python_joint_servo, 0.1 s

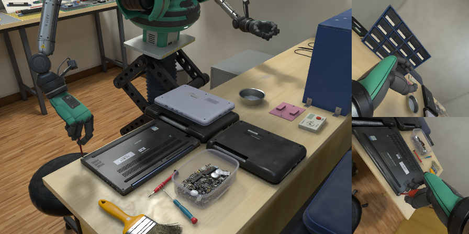R joints 12 132 -88 102 39 37 46, 137 -634 88, -15 -10 -98, 97 17 -17, 10, tips 16 32 124, 24 58 125, 6 56 124, -10 43 56, -22 42 51. L joints -66 59 31 137 41 22 95, 363 212 207, 37 -93 -2, -93 -36 -3, 42, tips 15 -18 124, 23 -75 126, 6 -75 125, -10 -40 66, -21 -39 60. Torso joints 228. Base. Camera 765 -1092 584, -47 72 -51, 84 54 -2
right.servo_j([0.212, 2.297, -1.542, 1.780, 0.683, 0.650, 0.806])
right.gripper.move(0.010)
right.move_thumb(0.016, 0.032, 0.124)
right.move_index(0.024, 0.058, 0.125)
right.move_middle(0.006, 0.056, 0.124)
right.move_ring(-0.010, 0.043, 0.056)
right.move_little(-0.022, 0.042, 0.051)
left.servo_j([-1.153, 1.023, 0.543, 2.399, 0.718, 0.388, 1.652])
left.gripper.move(0.042)
left.move_thumb(0.015, -0.018, 0.124)
left.move_index(0.023, -0.075, 0.126)
left.move_middle(0.006, -0.075, 0.125)
left.move_ring(-0.010, -0.040, 0.066)
left.move_little(-0.021, -0.039, 0.060)
torso.move(0.228)
base.move(0.000, 0.000, 0.000)

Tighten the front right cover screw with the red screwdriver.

right.servo_j([0.236, 2.320, -1.554, 1.843, 0.806, 0.519, 0.896])
right.gripper.move(0.001)
right.move_thumb(0.018, 0.049, 0.119)
right.move_index(0.022, 0.048, 0.121)
right.move_middle(0.006, 0.053, 0.123)
right.move_ring(-0.010, 0.044, 0.056)
right.move_little(-0.021, 0.042, 0.050)
left.servo_j([-1.151, 1.023, 0.542, 2.400, 0.719, 0.385, 1.651])
left.move_thumb(0.015, -0.018, 0.125)
left.move_ring(-0.010, -0.041, 0.066)
